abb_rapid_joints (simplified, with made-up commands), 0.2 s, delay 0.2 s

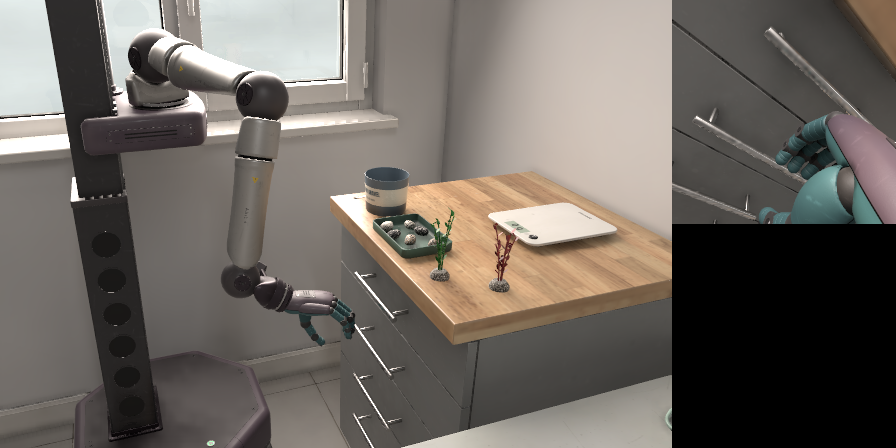R joints 62 97 -18 78 -53 -70 12, 326 -418 85, 36 -14 -92, 91 -15 38, 42, tips 15 18 124, 21 75 125, 4 75 125, -12 76 122, -28 78 109. Torso joints 785. Camera -48 -1460 823, 31 86 -40, 94 -34 0
MoveAbsJ [62.3,96.6,-17.8,78.2,-53.2,-70.0,11.6], v10, fine, tool0;
g_MoveTo 41.8;
Set_thumb [14.9,18.1,124.0];
Set_index [20.9,74.7,124.8];
Set_middle [4.3,75.2,124.9];
Set_ring [-12.4,75.8,122.0];
Set_little [-27.9,77.8,109.1];
Set_torso [784.7];

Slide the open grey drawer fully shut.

MoveAbsJ [65.3,95.9,-20.3,81.1,-55.7,-74.1,10.8], v60, fine, tool0;
g_MoveTo 41.5;
Set_thumb [14.4,17.5,123.9];
Set_index [21.1,74.6,124.7];
Set_middle [4.1,75.1,124.2];
Set_ring [-12.4,75.9,121.9];
Set_little [-27.9,77.9,109.1];
